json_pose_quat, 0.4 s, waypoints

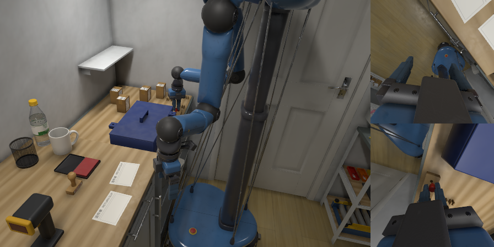R 306 -225 880, 0 0 -100, 87 49 0, 16. L 160 510 1000, 0 0 -100, 56 -83 0, 94. Base. Camera 11 1117 1639, 14 -83 -53, -98 -21 6
{"right": {"position": [0.306, -0.225, 0.880], "rotation": [0.000, 0.503, 0.864, 0.000], "gripper": 0.016}, "left": {"position": [0.160, 0.510, 1.000], "rotation": [0.000, 0.955, 0.295, -0.001], "gripper": 0.094}, "base": [0.000, 0.000, 0.000]}

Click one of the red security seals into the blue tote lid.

{"right": {"position": [0.360, -0.156, 0.977], "rotation": [0.002, 0.503, 0.864, -0.007], "gripper": 0.000}}
